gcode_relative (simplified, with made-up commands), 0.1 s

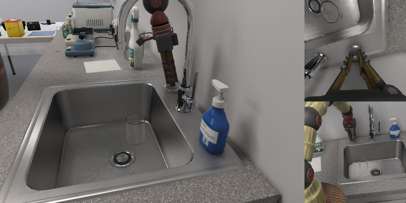R 838 -206 212, 24 -6 -97, 24 97 0, 19. Camera 576 -904 524, 23 85 -48, 97 -25 2

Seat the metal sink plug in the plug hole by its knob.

G91 G1 X-1.9 Y1.1 Z11.0 A0.0 B0.0 C0.0 S7.5
